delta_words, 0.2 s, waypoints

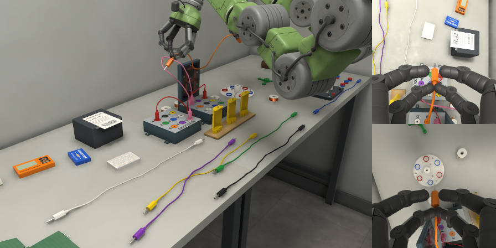R 207 277 1385, 14 96 25, 56 14 -82, 12, tips 18 -14 131, 18 14 130, -18 8 144, -18 -4 142. L -43 276 1063, -39 87 -29, -79 -16 58, 12, tips 18 14 131, 18 -14 130, -18 -6 144, -18 8 144. Base. Camera 560, 0 43 90, 100 0 0

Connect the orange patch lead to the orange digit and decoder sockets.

R right 1 down 1 away 2 tipaway 0t500500499i500500500m500490495r500506497 L away 2 tipaway 0 open 1t500501499i500500500m500507497r500492496 B492523502
